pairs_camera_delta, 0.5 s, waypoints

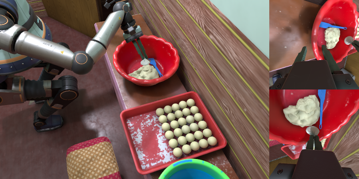R 45 -151 938, 44 77 45, 90 -41 -18, 4. L -25 -314 1080, 26 87 42, 39 30 -87, 46. Camera 838, -1 -59 -81

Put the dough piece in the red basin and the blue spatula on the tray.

R: position x=+0 y=+33 z=+77 rotation rx=-4.5 ry=-3.8 rz=-3.4 grip=+3
